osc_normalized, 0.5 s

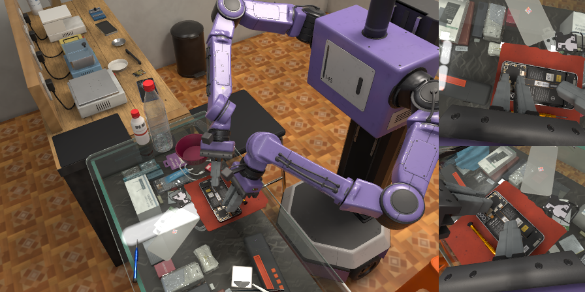R 588 17 846, 41 53 -74, 79 -62 0, 0. L 589 105 837, 50 -2 -87, -5 -100 0, 13. Camera 849 644 1693, -29 -63 -72, -88 47 -6

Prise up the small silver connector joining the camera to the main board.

[0.000, 0.000, 0.000, 0.000, 0.000, 0.000, 1.00, -0.005, -0.001, -0.065, 0.000, 0.000, 0.000, 0.73]
